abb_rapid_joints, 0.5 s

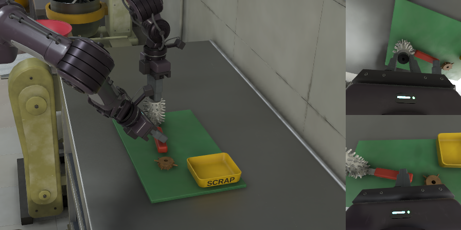R joints 78 51 -127 114 3 -49 -76, 505 -150 47, 72 13 -68, 17 -99 -1, 0. L joints 106 0 -129 78 -54 23 4, 516 -2 111, 0 0 -100, 25 -97 0, 31. Torso joints 745. Base. Camera 154 -1512 872, 24 85 -47, 97 -25 3
T_ROB_R: MoveAbsJ [78.1,50.7,-126.8,113.5,2.9,-49.4,-76.4], vmax, fine, tool0;
T_ROB_R: g_MoveTo 0.0;
T_ROB_L: MoveAbsJ [105.5,-0.1,-128.7,77.6,-54.5,23.0,4.2], vmax, fine, tool0;
T_ROB_L: g_MoveTo 30.7;
Set_torso [745.0];
Set_base [0.0,0.0,0.0];

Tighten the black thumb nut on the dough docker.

T_ROB_R: MoveAbsJ [77.2,50.1,-126.6,112.3,0.9,-48.6,-75.2], vmax, fine, tool0;
T_ROB_L: MoveAbsJ [105.8,-0.6,-129.2,77.5,-54.2,23.3,-53.4], vmax, fine, tool0;
T_ROB_L: g_MoveTo 0.1;
